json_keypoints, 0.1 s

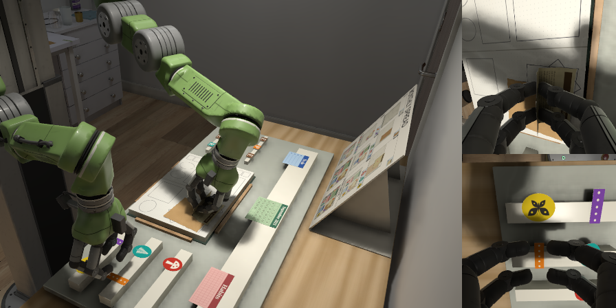R 451 -283 71, 0 1 -100, -2 100 1, 17, tips 19 -17 131, 18 16 131, -18 16 131, -18 -16 131. L 512 -21 57, -36 2 -93, 93 -6 -36, 0, tips 18 4 145, 18 -7 146, -18 -6 146, -18 5 145. Base. Camera 868 -663 657, -35 77 -53, 90 43 5
{"right": {"points": [451.5, -283.8, 191.2, 451.7, -301.5, 71.1, 451.0, -264.7, 71.3], "thumb": [18.7, -16.8, 130.7], "index": [18.4, 16.1, 130.5], "middle": [-18.4, 16.3, 130.5], "ring": [-18.4, -16.0, 130.5]}, "left": {"points": [555.1, -23.4, 169.1, 521.7, -21.5, 53.5, 503.1, -20.3, 60.6], "thumb": [18.5, 3.8, 144.8], "index": [18.4, -6.8, 146.0], "middle": [-18.4, -5.8, 145.6], "ring": [-18.4, 4.9, 144.9]}, "base": [0.0, 0.0, 0.000]}

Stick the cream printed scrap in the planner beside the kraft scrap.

{"right": {"points": [451.9, -283.5, 190.9, 452.1, -301.6, 70.9, 451.5, -264.3, 71.0], "thumb": [18.6, -17.0, 131.0], "index": [18.4, 16.4, 130.7], "middle": [-18.4, 16.5, 130.7], "ring": [-18.4, -16.2, 130.7]}, "left": {"points": [555.6, -23.6, 168.9, 522.3, -21.7, 53.2, 503.6, -20.5, 60.3], "thumb": [18.5, -8.7, 137.8], "index": [18.4, 16.7, 132.3], "middle": [-18.4, 16.3, 133.5], "ring": [-18.4, -15.6, 133.3]}}
